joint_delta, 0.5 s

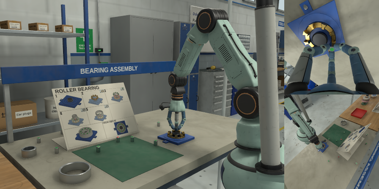R joints 28 23 119 6 33 36, 359 -200 930, 0 1 -100, 34 -94 -1, 12, tips 0 -14 146, 13 8 146, -12 7 146. Torso joints 294. Base. Camera -72 1038 1327, 45 -88 -17, -89 -46 1

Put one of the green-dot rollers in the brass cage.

R500501500500498500518t500488500i510506500m489507500 B500500500
